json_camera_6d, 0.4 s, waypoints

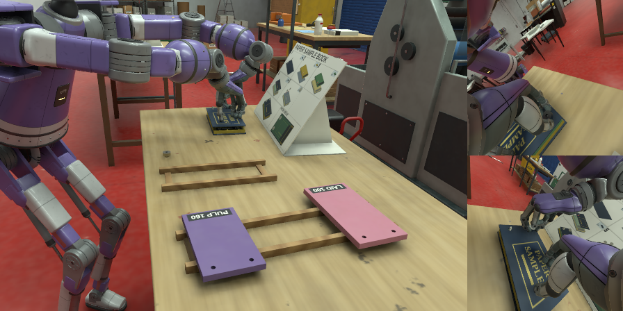R -19 -134 1213, -3 91 41, 65 -30 70, 45, tips 15 16 124, 20 77 125, 4 76 125, -12 78 122. L -12 -188 1334, -3 92 39, 99 8 -12, 13, tips 17 -32 124, 24 -62 125, 5 -59 124, -10 -43 55. Base. Camera 419, 3 -91 -41
{"right": {"position": [-0.019, -0.134, 1.213], "rotation": [-0.758, -0.287, 0.586, 0.652, -0.296, 0.698], "gripper": 0.045, "thumb": [0.015, 0.016, 0.124], "index": [0.020, 0.077, 0.125], "middle": [0.004, 0.076, 0.125], "ring": [-0.012, 0.078, 0.122]}, "left": {"position": [-0.012, -0.188, 1.334], "rotation": [0.140, -0.383, 0.913, 0.990, 0.079, -0.119], "gripper": 0.013, "thumb": [0.017, -0.032, 0.124], "index": [0.024, -0.062, 0.125], "middle": [0.005, -0.059, 0.124], "ring": [-0.010, -0.043, 0.055]}, "base": [0.000, 0.000, 0.000]}

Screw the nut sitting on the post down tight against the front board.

{"right": {"position": [-0.020, -0.128, 1.215], "rotation": [-0.757, -0.286, 0.587, 0.652, -0.291, 0.700], "gripper": 0.041, "thumb": [0.015, 0.021, 0.124], "index": [0.020, 0.075, 0.125], "middle": [0.004, 0.077, 0.126], "ring": [-0.012, 0.077, 0.122]}, "left": {"position": [-0.013, -0.188, 1.335], "rotation": [0.443, -0.351, 0.825, 0.896, 0.209, -0.392], "gripper": 0.000, "thumb": [0.013, -0.045, 0.120], "index": [0.023, -0.054, 0.123], "middle": [0.006, -0.057, 0.124], "ring": [-0.010, -0.043, 0.056]}, "base": [0.000, 0.000, 0.000]}
